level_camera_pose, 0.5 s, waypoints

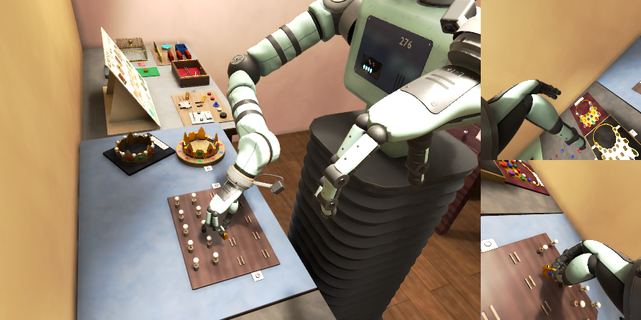R -9 587 512, 0 100 0, -81 0 -58, 0, tips 12 33 104, 20 46 105, 5 46 105. L 128 189 217, 0 100 0, 94 0 35, 81, tips 13 10 103, 18 -89 104, 3 -90 105. Base. Camera 651, 3 61 79, 100 -6 0
R498647378500600500419500442000t500500500i500500500m500500500 L532547304500600500594500535081t500500500i500500500m500500500 B500500500

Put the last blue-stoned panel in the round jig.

R495634401500600501423501437000t501506498i499497499m500497499
